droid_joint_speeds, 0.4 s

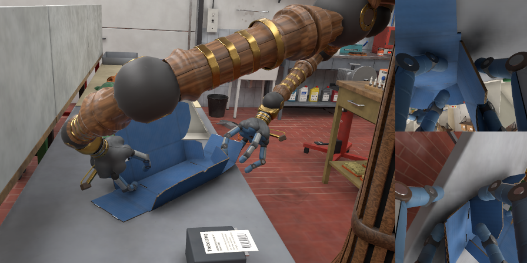R joints 66 75 -139 131 38 -17 49, 399 -45 45, 14 75 -64, 75 34 56, 79, tips 0 -50 179, 49 0 179, 0 49 179, -51 -1 179. L joints 63 75 -116 86 -49 53 33, 638 248 44, -3 -74 -67, 82 36 -44, 64, tips 0 42 178, 42 0 179, 0 -42 179, -41 0 178. Torso joints 381. Base. Camera -51 1076 558, 46 -83 -33, -86 -50 6

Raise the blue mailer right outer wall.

[-0.08, 0.04, -0.01, 0.08, -0.31, -0.05, -0.28, 0.57, 0.000, -0.004, 0.000, 0.003, 0.000, 0.000, 0.000, 0.006, 0.000, -0.006, 0.000, -0.002, 0.00, 0.00, 0.00, 0.00, 0.00, 0.00, 0.00, 0.67, 0.000, 0.000, 0.000, 0.000, 0.000, 0.000, 0.000, 0.000, 0.000, 0.000, 0.000, 0.000, 0.000, 0.000, 0.000, 0.000]
